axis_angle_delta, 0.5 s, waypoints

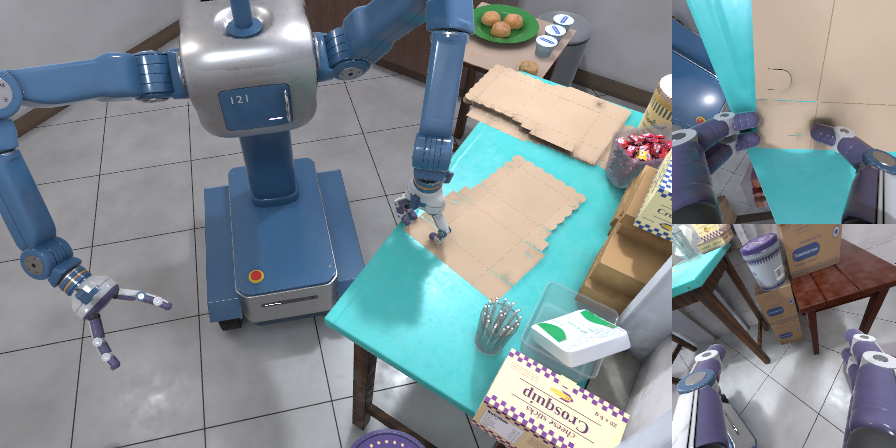R 589 -301 677, 59 65 -48, 63 -74 -24, 126, tips 0 -75 146, 12 74 147, -12 74 147. L 457 323 703, 2 1 -100, 85 52 2, 50, tips 0 35 133, 12 -32 133, -12 -32 133. Camera 1124 27 1618, -61 9 -78, 17 98 -2

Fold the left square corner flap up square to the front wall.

right position: 0.1 0.1 0.0; rotation: 0.07 -0.47 0.88 0.2
left position: 0.3 0.4 -0.7; rotation: -0.48 0.88 0.00 6.3; gripper: 3.5; thumb: 0.0 -0.6 0.0; index: 0.0 0.2 0.1; middle: 0.0 0.2 0.1
